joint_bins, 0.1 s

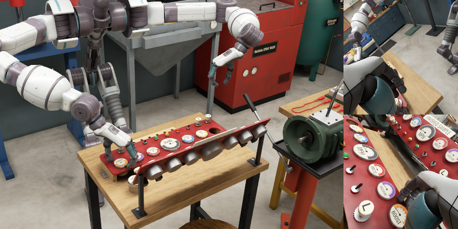R joints 128 50 -116 98 88 -33 7, 794 -183 888, 2 0 -100, 73 68 1, 65, tips 21 16 153, 34 101 155, 9 101 154. L joints 124 74 -93 99 128 -82 -76, 619 390 1032, 0 -1 -100, 17 99 -1, 30, tips 21 -32 153, 34 -83 155, 9 -83 154. Torso joints 419. Base. Camera 1916 -585 1806, -75 42 -51, 47 88 3

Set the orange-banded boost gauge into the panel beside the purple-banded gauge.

128 128 128 128 128 128 128 153 128 128 128 128 128 128 128 128 128 128 128 128 128 128 128 128 64 128 128 128 128 128 128 128 128 128 128 128 128 128
